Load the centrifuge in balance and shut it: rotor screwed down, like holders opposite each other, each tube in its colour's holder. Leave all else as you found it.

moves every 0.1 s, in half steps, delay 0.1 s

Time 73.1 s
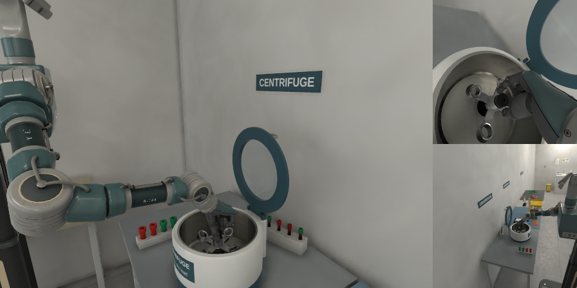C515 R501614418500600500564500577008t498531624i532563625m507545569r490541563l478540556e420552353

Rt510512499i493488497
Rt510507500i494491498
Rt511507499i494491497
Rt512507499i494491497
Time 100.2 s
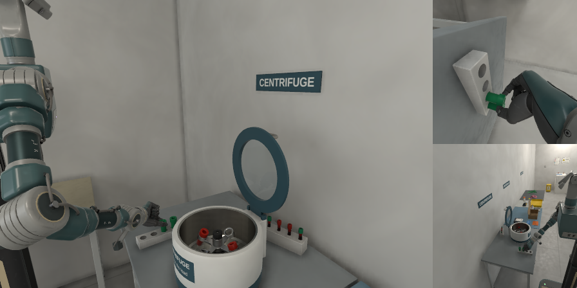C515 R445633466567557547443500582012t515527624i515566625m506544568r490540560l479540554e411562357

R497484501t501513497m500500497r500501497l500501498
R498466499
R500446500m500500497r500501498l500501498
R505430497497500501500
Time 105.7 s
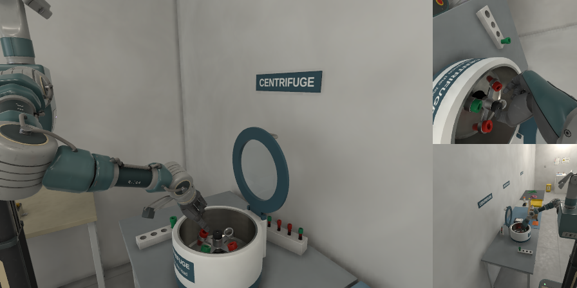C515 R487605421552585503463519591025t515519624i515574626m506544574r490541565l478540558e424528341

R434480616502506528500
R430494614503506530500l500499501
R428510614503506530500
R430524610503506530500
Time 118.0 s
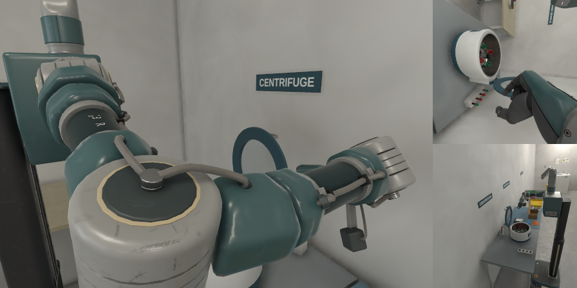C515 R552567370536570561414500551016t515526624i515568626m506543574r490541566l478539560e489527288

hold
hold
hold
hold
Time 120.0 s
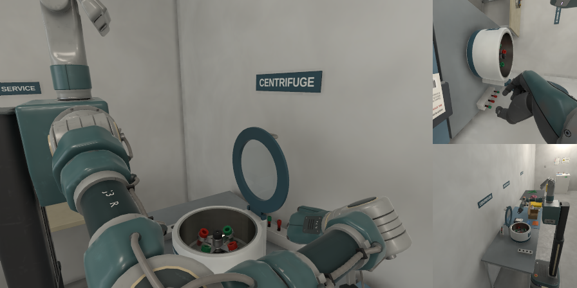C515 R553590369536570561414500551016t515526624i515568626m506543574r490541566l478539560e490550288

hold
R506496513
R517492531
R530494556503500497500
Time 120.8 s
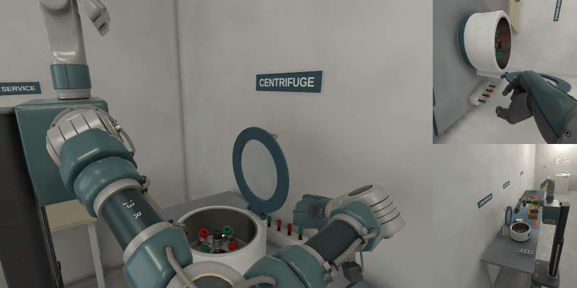C515 R562590389537566565413499550016t515526624i515568626m506543574r490541566l478539560e501565306

R531542615513500492500
R527552613511500493500
R524558610508500494500e525534594
R520568607
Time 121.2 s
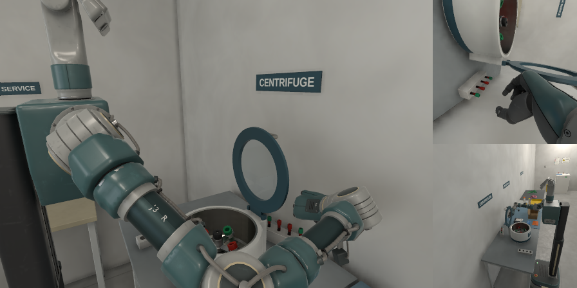C515 R570599413540559570413500549016t515526624i515568626m506543574r490541566l478539560e507575326

R517572600
R511572585
R506566567
R501552544
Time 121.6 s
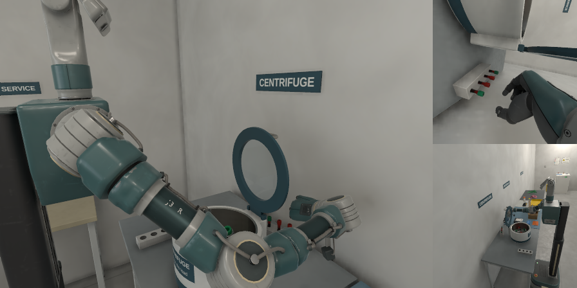C515 R574614433540557571413500549016t515526624i515568626m506543574r490541566l478539560e510579345

R498534527
R498516512
hold
hold
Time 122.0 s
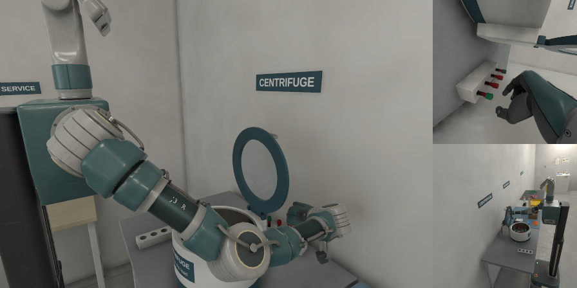C515 R574620438541557571413500550016t515526624i515568626m506543574r490541566l478539560e510579350

hold
R495510503
R496522505
R496530505500502500500
R497530503t500503500i500496500
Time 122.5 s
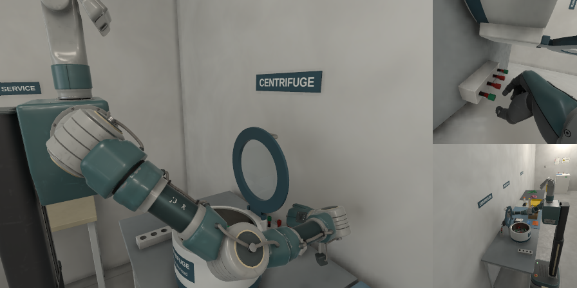C515 R574623439541557571413500550016t515526624i515568626m506543574r490541566l478539560e509580352

R496526501t500506500i501494500
R496520501i501494500
R496510501t500505500i501494500
Rt499504500i500494500
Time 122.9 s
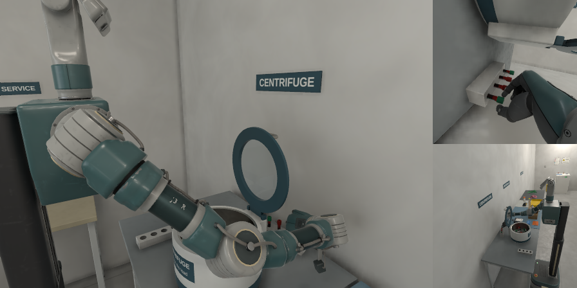C515 R574629439541557571414500551007t515531624i516563626m506543574r490541566l478539560e509581354

Rt499504500i500494500
Rt500504500i501494500
Rt500501499i500497499
Rt501505498i501493497m500500499r500500499l501500499
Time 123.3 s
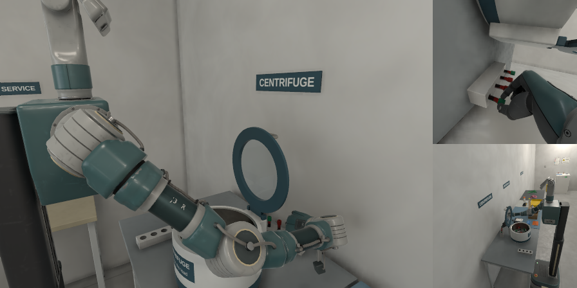C515 R574629439542557571414500551002t515534625i516558627m506543574r490541566l478539560e508581353

Rt501510497i502489496m500500497r500500497l501500497
Rt501512496i502487495
Rt500504499i500496499m500500497r500500497l501500497
Ri500498499m500500497r500500497l500500498
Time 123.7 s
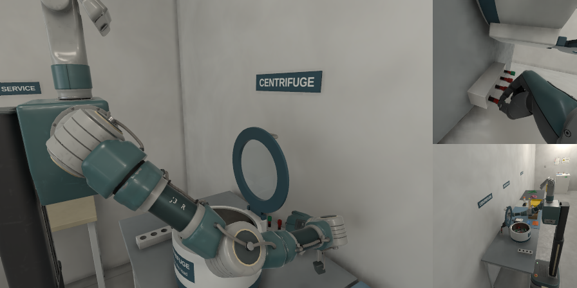C515 R574629439541557571414500551000t516540623i517551624m506543572r490541563l479539557e508581353

Rm500500497r500500497l500500498
Rt500500502i500500502m500500504r500500504l500500504
hold
Rt500502501i500498501
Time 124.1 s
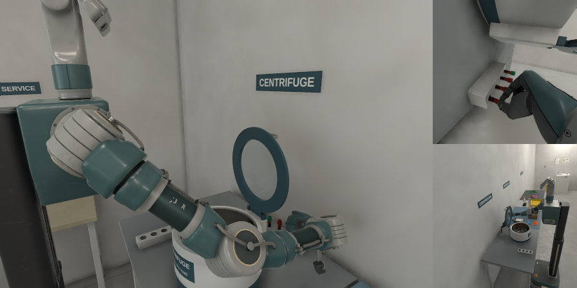C515 R574629439542557571414500551000t515539624i516553626m506543572r490540564l479539558e509581353

Ri500497499
Rt500507498i501493498m500500499r500500499l500500499
Rt501511496i502489496m500500497r500500497l500500497
Rt502514494i503485494
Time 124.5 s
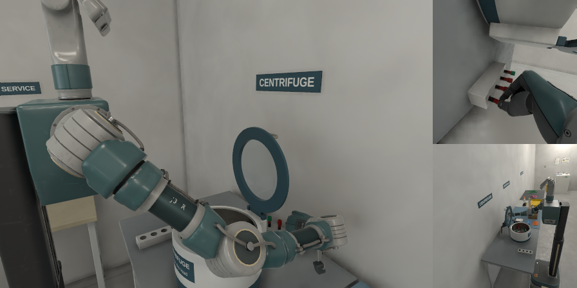C515 R574629439542557571414500551000t515540625i517551626m506544574r490541565l479539559e509581353

Rt502514494m500500497r500500497l501500497
Ri501485494m500500497r500500497l501501497
Rt501514495i499486494m500500497r500500497
Rm500500497r500500497l500500498
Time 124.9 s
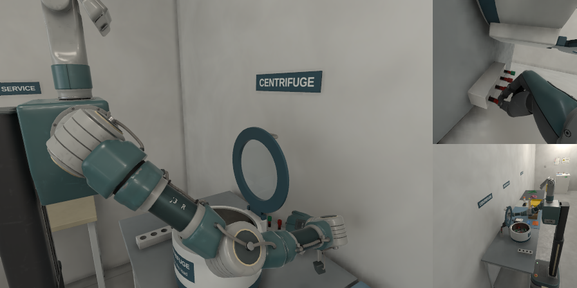C515 R574629439542557571414500551000t515542623i524547625m506544569r490540561l479540555e509581354

Rt502505499i494499499m500500497r500500497l500500498
Rt503503500i495503501r500501499
Rt503497501i495506502m500500501r499501501l500500501
Rt505487502i497514502m500500505r500499503l500500503
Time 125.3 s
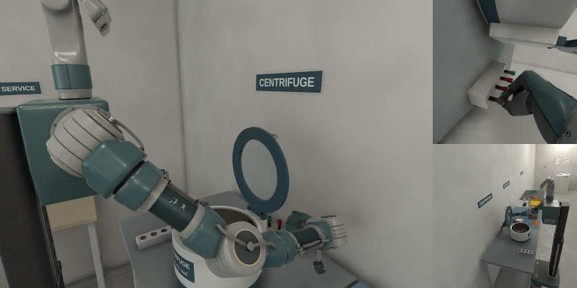C515 R574629439542557571414500551000t509546622i519546624m506544566r491541559l479540553e508581353

Rt506480502i498524503m500500506r500499506l500499503
Rt506481502i498522502m500500506
Rl500500502
Ri499503499r500500502l500500502
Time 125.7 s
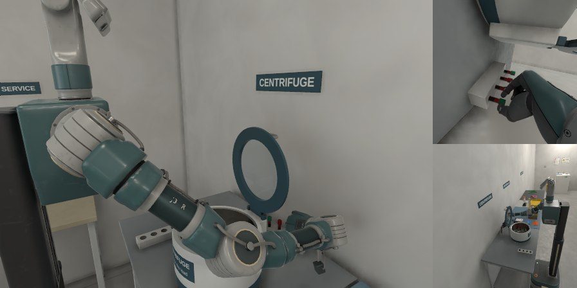C515 R574629439542557571414500551014t514527624i516568626m506543573r490540564l479539556e509581354

hold
Rl500500502
Ri499500500
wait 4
R500498506
R502500513t501503500i500496500
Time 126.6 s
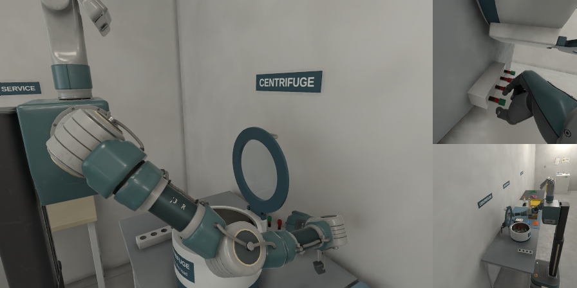C515 R574629439542557571414500551017t514525624i515569626m506544574r490540566l478539559e509581354

R503500518t500505500i500494500
R501500515t500505500i500494500
R499498508t500504500i500494500
R499498504t500504500i500494500
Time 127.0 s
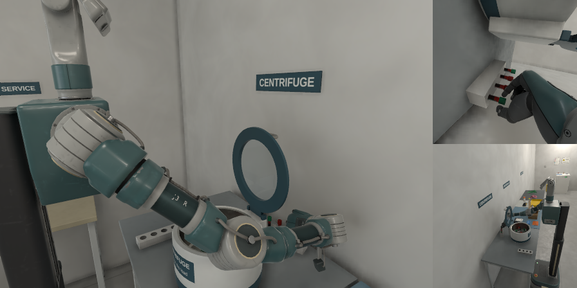C515 R575629442541557571414500551009t515529624i515563626m506543574r490540566l478539559e510580358

Rt500504500i501493500
Rt500504500i501493500
Rt500503499i501494498
Rt501509497i502489495m500500497r500501498l501500498
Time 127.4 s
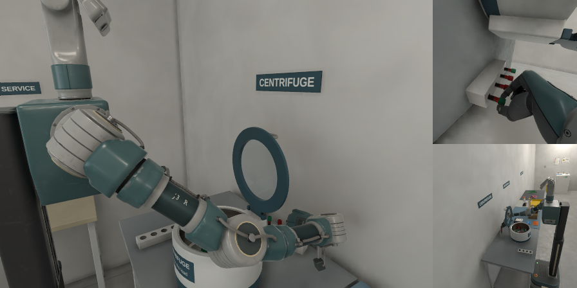C515 R575629442542557571414500551005t515531625i516559627m506543574r490540566l478539559e510580358

Rt502515495i503485493r500500497
Rm500500497l501501497
Rt501515495m500500497r500500497
Ri502486495m500500497r500500497l500500498
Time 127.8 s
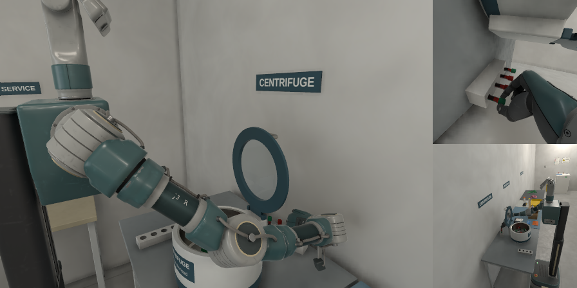C515 R575629442542557571414500551004t515532624i517557625m506544571r491540563l479540557e510580358

Rm500500497r500500497l500500498
hold
R496494499i502485495m500500497r500500497l500501498
R498480499
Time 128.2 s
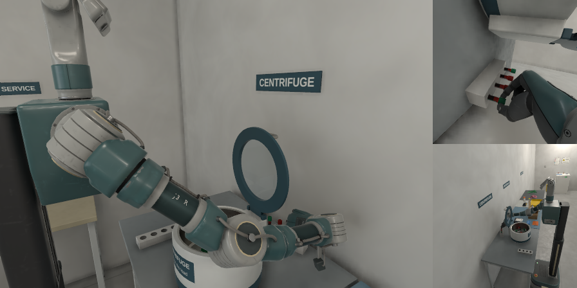C515 R575629442542557571414500551003t515533624i516558626m506544568r491540560l479540554e510580358

R498464499
R498450499i502484494m500500497r499501498l500501498
R497444497
R498454487
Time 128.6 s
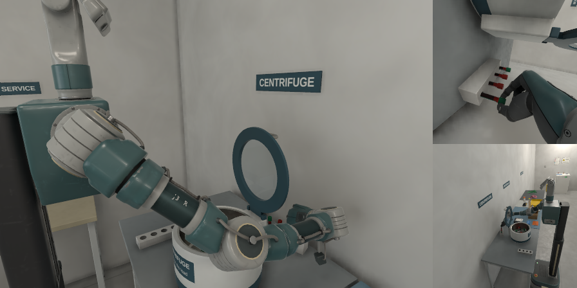C515 R575621442542557571414500551003t515533624i516558626m507544564r490540557l478541552e510579354

R500468468t502513496m500501499r500502499
R496472440
R493464416
R484450398e486490405
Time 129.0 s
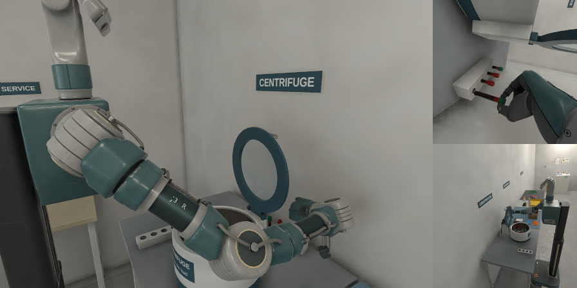C515 R575614433542558570414500551004t515533624i516558626m507545563r490542556l478542551e509579342

R473440395e481484395
R457434398e472482390
R443432408e464478394
R429430421497496503500e466468401
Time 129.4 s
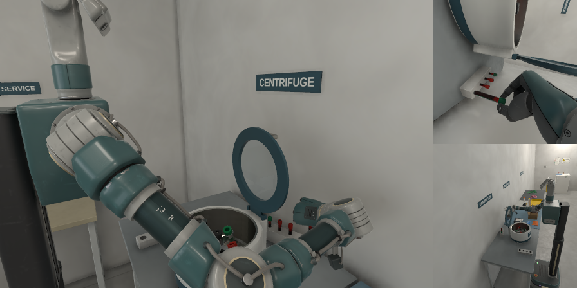C515 R569602411542557570414500551004t515533624i516558626m507545563r490542556l478542551e503575319

R418430434493490508500e469458413
R404436451489484513500e477454428
R393444466486482517500
R385460486486480519500
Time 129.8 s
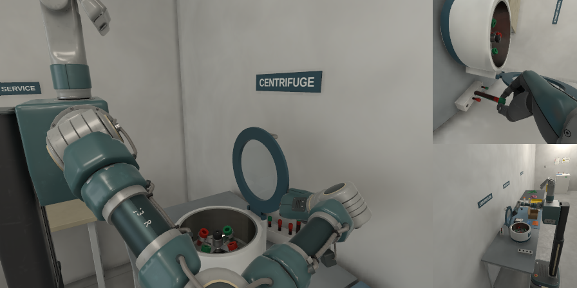C515 R551589398532564570410497544004t515533624i516558626m507545563r490542556l478542551e497566302

R379474505483480520500
R379492524483480520500
R380508540485480520500
R387524552485480520500e510524526
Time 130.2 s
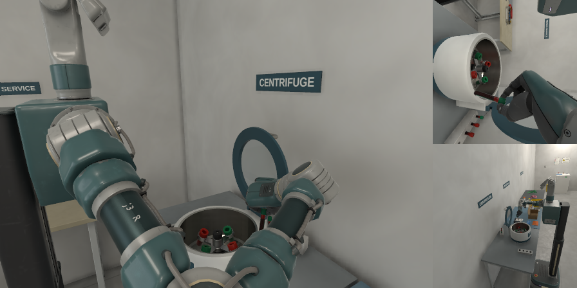C515 R525585399514575564406490532004t515533624i516558626m507545563r490542556l478542551e496564300

R395536559486480519500
R410540557489484513500
R425538550493490510500
R447530535
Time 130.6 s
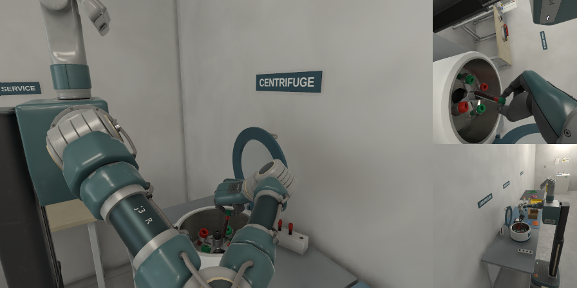C515 R504593410497582558404481522004t515533624i516558626m507545563r490542556l478542551e498572309

R466520523
R482510511
hold
hold
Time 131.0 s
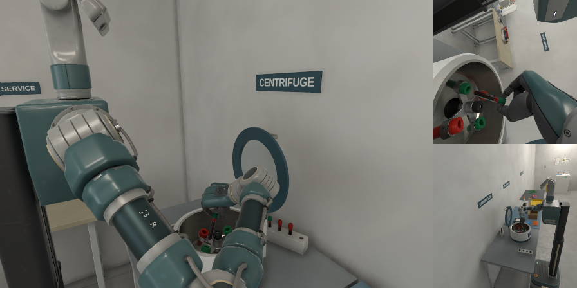C515 R498597414495582557404480521004t515533624i516558626m507545563r490542556l478542551e498574311

hold
hold
R490510497499498497500
R484520491497498495500
R483526488
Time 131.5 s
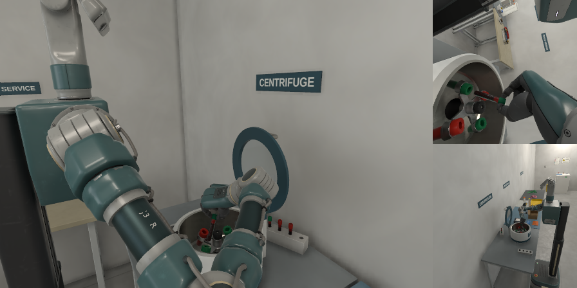C515 R497599413496583556404482520004t515533624i516558626m507545563r490542556l478542551e497574310

R485528489
R485538487
R484546484
R483548482
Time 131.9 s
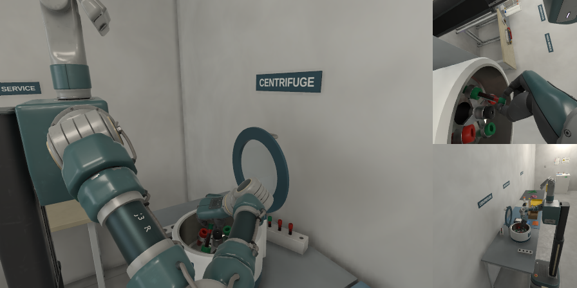C515 R494607410496583556404482520004t515533624i516558626m507545563r490542556l478542551e493575306

R485546482
R489534488
R492520493
R494508498
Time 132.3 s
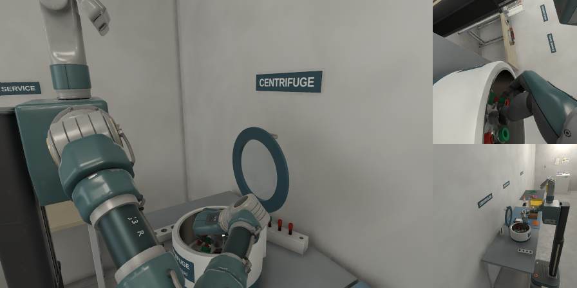C515 R492614408497583556404482521004t515533624i516558626m507545563r490542556l478542551e490576304

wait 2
Rt501510497i502488496
Rt500503499i500496499
R497498501t500499500i500501500
Rt500499500i500501500
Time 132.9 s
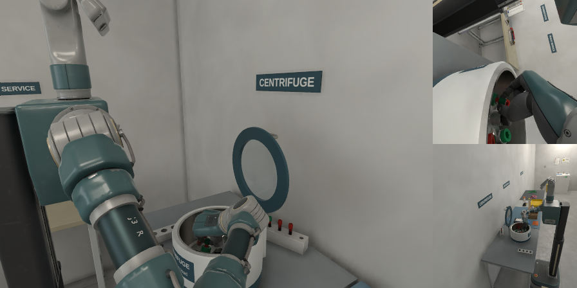C515 R492614407497583556404482521006t515531624i516559626m507545563r490542556l478542551e490576304

Rt501499500i500502500
Rt501498500i500502500
Rt500494500i499507499m500500502r500499501l500499501
R497496501t500493500i499509499m500500504r500497503l500498504
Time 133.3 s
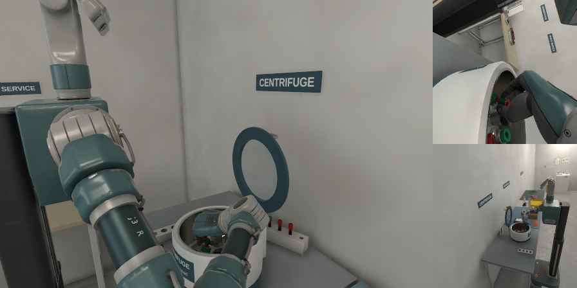C515 R492614407497583556404482520010t515528624i516562626m507545563r490542556l478541551e490576304

R499484504t500496500i500507499m500500505r500499506l500499503
R503470505t500500501i500503500m500499507r500499505l501498503
R508462502t500501500l501499504
R513462498m500500502r500500502
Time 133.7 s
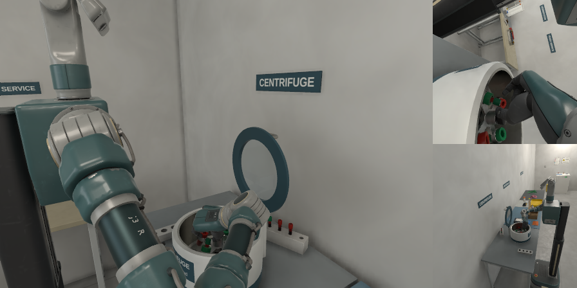C515 R493609408497583556404482520017t515525625i515569625m507544571r490540562l479539556e491574304

R533464488501500496500m500500502r500500502l500501503
R556468476504502495500r500500502l500500502
R583474470509504490500r500500502
R604482470514508488500m499500502r500500502
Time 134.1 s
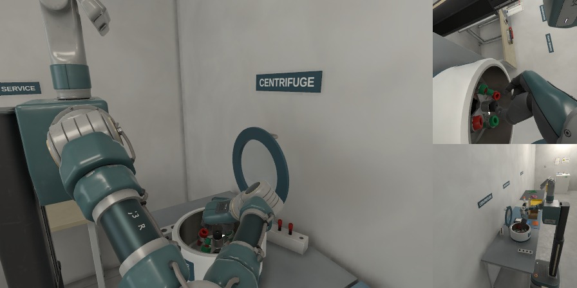C515 R505602404500581559403485521016t515525624i515569625m507544573r490540565l479539559e493570302

R617490476518510485500e508486496
R621498484519510485500e512498510
R621508495518510483500
R620514505518510483500
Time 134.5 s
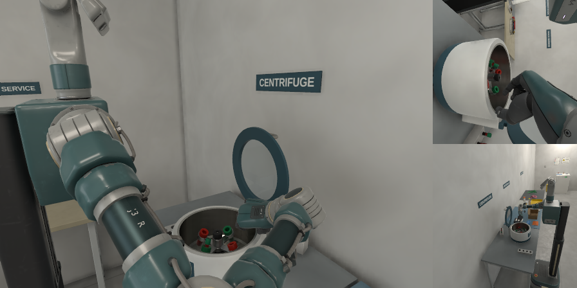C515 R531602400513571569404492526016t515525624i515569625m506544574r490540566l479539559e496570304

R619520517518512483500
R613526528518512483500
R605532546515510486500
R597536564509506490500
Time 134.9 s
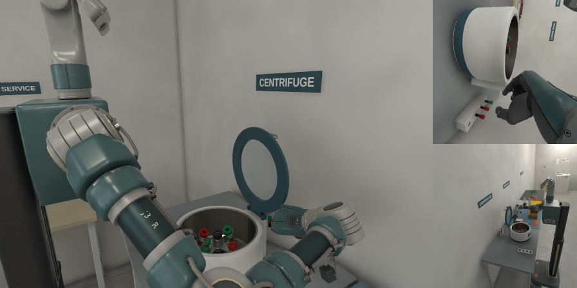C515 R556606406525560576406498533016t515525624i515569625m506544574r490540566l479539559e502576318

R580538586504504493500
R562538602501502496500
R537538615e541490620
R517536619e531486615
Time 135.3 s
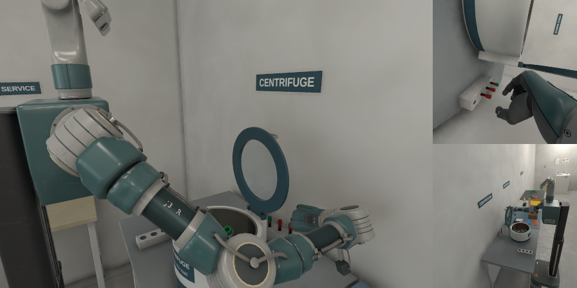C515 R571614426527557578406499534016t515525624i515569625m506544574r490540566l479539559e511576343

R498530611
R487524594
R483516566
R487508542
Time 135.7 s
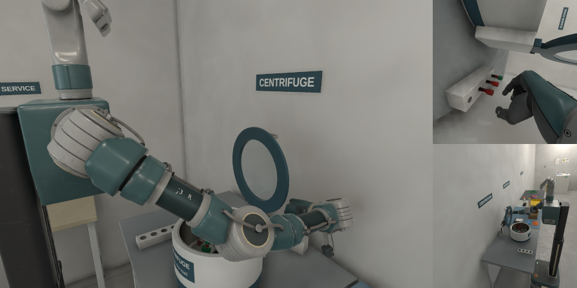C515 R570619446528557577406500534016t515525624i515569625m506544574r490540566l479539559e513575360

R491502520
hold
hold
hold
hold
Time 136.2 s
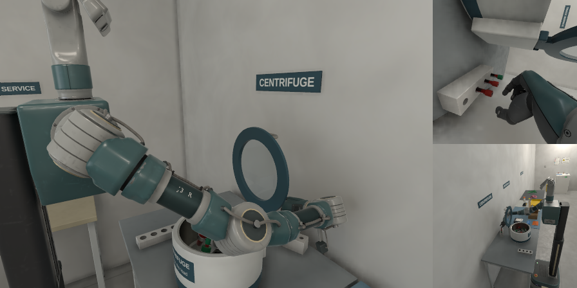C515 R570620448528557577406500534016t515525624i515569625m506544574r490540566l479539559e513575362

hold
R491510501
R487524502
R487532502
R491532503t500502500i500498500
R493528502t500504500i500495500
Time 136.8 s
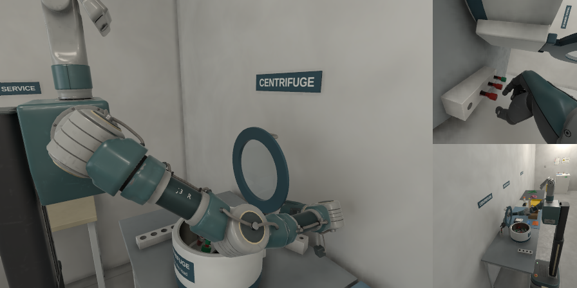C515 R568625448528557577406500534016t515525624i515569625m506544574r490540566l479539559e511577364

R494522500
R496510501t500504500i500495500
R496502501t499503500i500495500
Rt499503500i500495500
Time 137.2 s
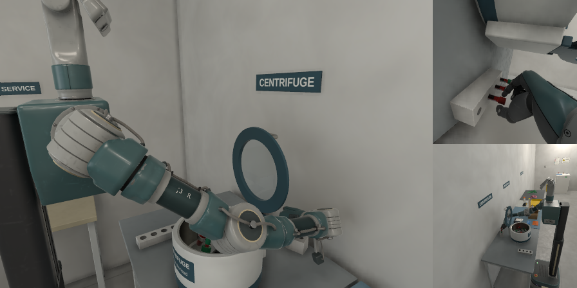C515 R568629449528557577406500534009t516530624i516563626m506544574r490540566l479539559e511577365

Rt500503500i501495500
Rt500504500i500494500
Rt500501500i500497499
Rt501507498i501492497m500500498r500500498l500500499
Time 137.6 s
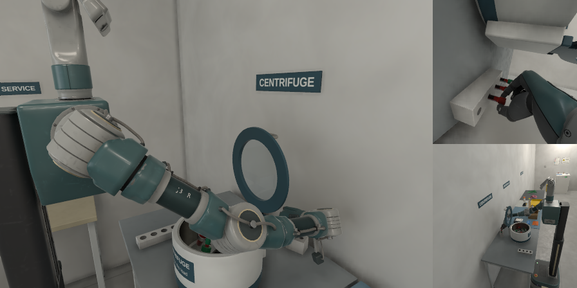C515 R568629449528557577406500534005t515532625i516559626m506544574r490540566l479539559e511577365

Rt501513496i502488495m500500497r500500497l501500497
Rt501515495i502487495r500500497
Rt501515495i502487495m500500497r500500497l501501497
Rm500500497r500500497
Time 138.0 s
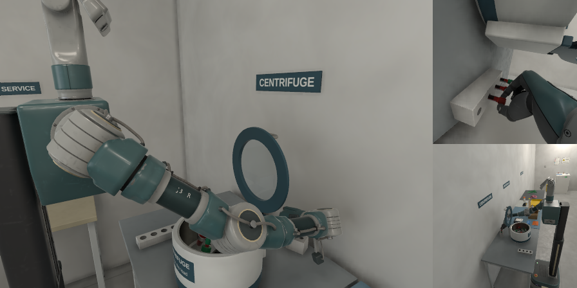C515 R568629449528557577406500534003t515533624i516558625m506544572r490540563l479539557e511577365

Ri502486495m500500497r500500497l500500498
R496496501m500500497r500500497l500500498
R497480501
R498464499m500500497r500501497l500501498
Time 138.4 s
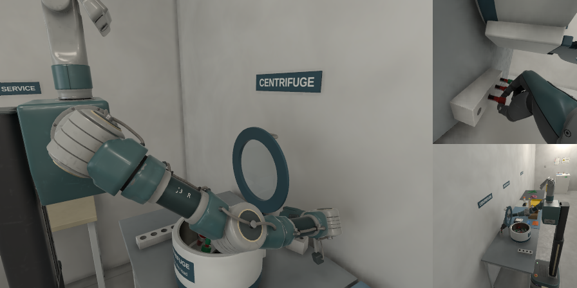C515 R568629449528557577406500534003t515533624i516558625m506544568r490540559l479540554e511577365

R498448499
R499444497t502513496m500500497l500501498
R503454484
R507470464m500500497r499501499l500501499e510488470
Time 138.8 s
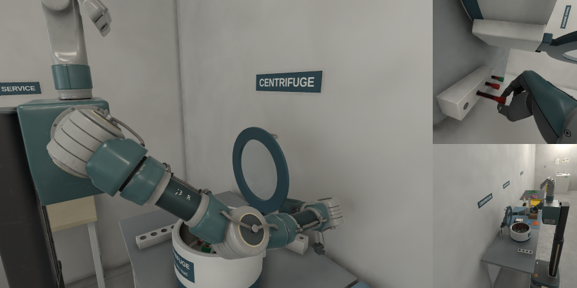C515 R568619448528557577406500534003t515533624i516558625m506544565r491541557l479541552e512577359

R511476434e508490450
R514470410e504492434
R509460392m500501500r500502499e498494420
R499450384e493490410
